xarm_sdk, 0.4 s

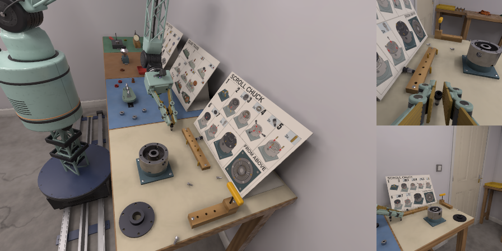R -10 -710 918, -65 -57 -50, -65 76 -1, 15. Base. Camera -640 -920 1419, 77 15 -62, 27 -96 9
arm.set_servo_cartesian([-10.5, -710.3, 918.1, -178.7, -60.1, -140.2])
arm.set_gripper_position(71)
base.move(0.0, 0.0, 0.0)

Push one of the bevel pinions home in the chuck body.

arm.set_servo_cartesian([-10.4, -710.4, 924.0, -178.7, -60.0, -140.2])
arm.set_gripper_position(2)
base.move(0.1, 0.1, 0.0)
